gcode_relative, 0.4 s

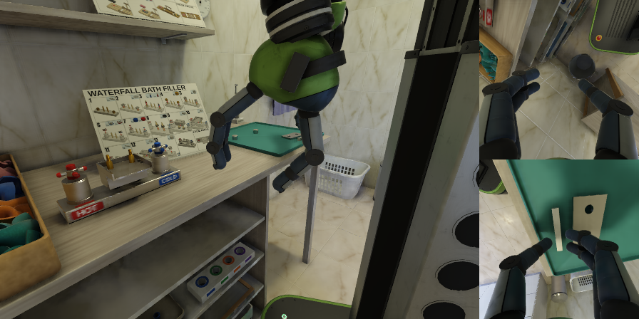R 104 -599 62, 5 -4 -100, 79 -61 7, 20, tips 0 -19 145, 12 18 147, -12 18 147. L 209 220 202, 38 0 -93, -93 0 -38, 60, tips 0 39 145, 12 -38 146, -12 -38 146. Base. Camera 164 476 314, 21 -91 -36, -98 -22 -2

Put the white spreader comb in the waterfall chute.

T1 G91 G1 X1.0 Y0.0 Z-28.0 A0.0 B0.0 C0.0 S20.6
T2 G91 G1 X0.0 Y0.0 Z0.0 A0.0 B0.0 C0.0 S60.5
